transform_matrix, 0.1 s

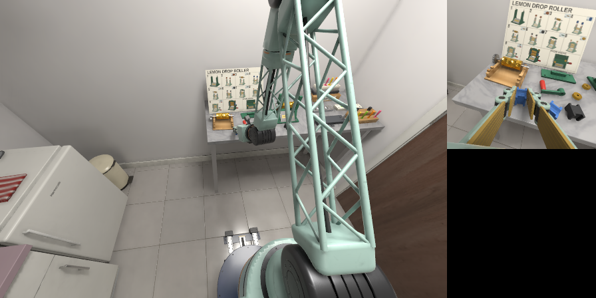R 793 14 60, 80 12 -59, 15 -99 0, 29. Base. Camera 57 201 741, 64 -8 -76, -12 -99 0
matrix: 0.584 0.150 0.798 0.793 0.086 -0.989 0.124 0.014 0.807 -0.004 -0.590 0.060; gripper: 0.029
base: 0.000 0.000 0.000

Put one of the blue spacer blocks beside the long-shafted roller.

matrix: 0.591 0.146 0.794 0.799 0.072 -0.989 0.128 0.001 0.804 -0.019 -0.595 0.085; gripper: 0.019
